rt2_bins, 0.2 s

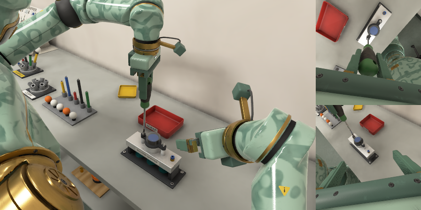R 417 -259 271, 30 69 -66, 92 -39 0, 110. L 432 -30 278, 0 0 -100, -85 -53 0, 33. Base. Camera 80 -455 614, 57 60 -57, 75 -66 5

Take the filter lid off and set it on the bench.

0 128 128 128 128 128 128 0 128 129 128 128 127 198 254 128 128 128
